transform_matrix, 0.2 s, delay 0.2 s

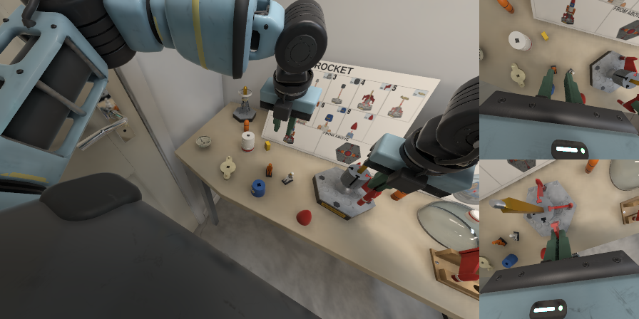R 503 -130 149, 26 -4 -97, -14 -99 0, 3. L 546 103 182, 26 0 -97, 0 -100 0, 22. Base. Camera 197 38 444, 57 32 -75, 49 -87 0
right matrix: 0.956 -0.145 0.257 0.503 -0.140 -0.990 -0.037 -0.130 0.259 -0.001 -0.966 0.149; gripper: 0.003
left matrix: 0.967 -0.002 0.256 0.546 -0.002 -1.000 0.001 0.103 0.256 -0.002 -0.967 0.182; gripper: 0.022
base: 0.000 0.000 0.000

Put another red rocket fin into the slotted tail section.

right matrix: 0.953 -0.158 0.257 0.517 -0.153 -0.987 -0.039 -0.104 0.259 -0.003 -0.966 0.138; gripper: 0.000
left matrix: 0.967 -0.002 0.257 0.546 -0.002 -1.000 0.000 0.103 0.257 -0.001 -0.967 0.182
